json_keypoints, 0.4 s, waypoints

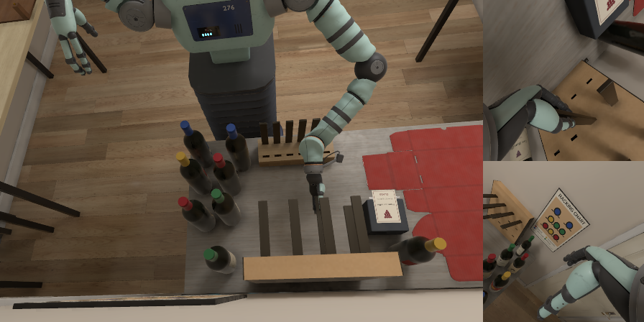R 329 -237 687, 0 0 -100, 100 0 0, 81, tips 13 -10 103, 18 89 104, 3 90 105. L 572 264 196, 96 -1 27, -27 4 96, 5, tips 13 -30 105, 18 -46 106, 3 -48 105. Base. Camera 797 129 1140, -39 -10 -91, 2 99 -12
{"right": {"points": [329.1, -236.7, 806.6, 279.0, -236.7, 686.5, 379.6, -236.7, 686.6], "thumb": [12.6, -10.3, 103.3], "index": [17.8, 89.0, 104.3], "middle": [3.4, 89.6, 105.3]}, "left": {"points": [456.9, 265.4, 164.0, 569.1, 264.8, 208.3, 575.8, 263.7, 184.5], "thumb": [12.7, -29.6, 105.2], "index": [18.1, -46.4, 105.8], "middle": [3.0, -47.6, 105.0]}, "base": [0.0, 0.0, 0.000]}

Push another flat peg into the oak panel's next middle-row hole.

{"right": {"points": [328.6, -236.3, 806.5, 278.5, -236.4, 686.5, 379.1, -236.4, 686.6]}, "left": {"points": [466.2, 261.4, 174.1, 580.5, 262.7, 211.9, 585.2, 261.9, 192.5], "thumb": [14.7, -46.6, 99.2], "index": [17.1, -36.4, 101.9], "middle": [4.0, -43.6, 104.0]}, "base": [0.0, -0.2, 0.000]}
